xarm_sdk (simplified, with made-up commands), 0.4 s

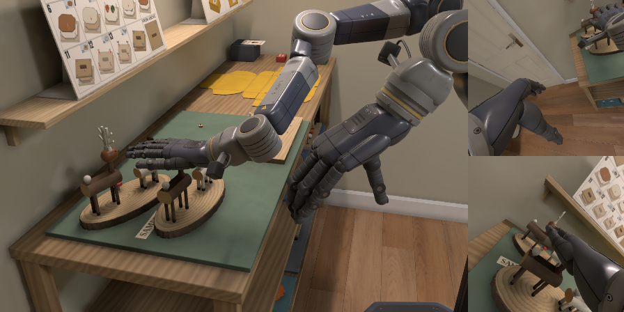R 665 89 86, 44 -16 -88, 83 -29 47, 30, tips 56 104 74, 27 144 97, 4 154 102, -18 144 98, -40 123 85. L 371 380 234, 0 0 -100, -99 -17 0, 96, tips 15 12 123, 21 -106 124, 4 -106 125, -13 -107 122, -28 -104 102. Base. Camera 475 897 565, 5 -89 -45, -100 -4 -3
right.set_servo_cartesian([665.2, 89.1, 85.6, 152.0, 0.1, 70.4])
right.set_gripper_position(264)
right.move_thumb(55.8, 103.9, 74.0)
right.move_index(26.6, 143.9, 96.6)
right.move_middle(4.3, 153.6, 102.0)
right.move_ring(-17.8, 144.5, 97.6)
right.move_little(-39.5, 122.5, 85.3)
left.set_servo_cartesian([370.6, 380.1, 234.1, -179.9, -0.2, -80.4])
left.set_gripper_position(850)
left.move_thumb(15.1, 12.0, 123.1)
left.move_index(21.1, -105.7, 124.2)
left.move_middle(4.0, -106.2, 125.3)
left.move_ring(-12.5, -106.9, 121.6)
left.move_little(-28.1, -104.4, 102.2)
base.move(0.0, 0.0, 0.0)

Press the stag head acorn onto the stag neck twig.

right.set_servo_cartesian([663.9, 88.7, 85.7, 152.0, -0.2, 70.5])
right.set_gripper_position(270)
right.move_middle(4.6, 153.8, 102.0)
right.move_ring(-17.7, 144.3, 97.7)
left.set_servo_cartesian([374.8, 380.7, 233.0, -180.1, -0.2, -80.4])
base.move(0.0, 0.2, 0.0)
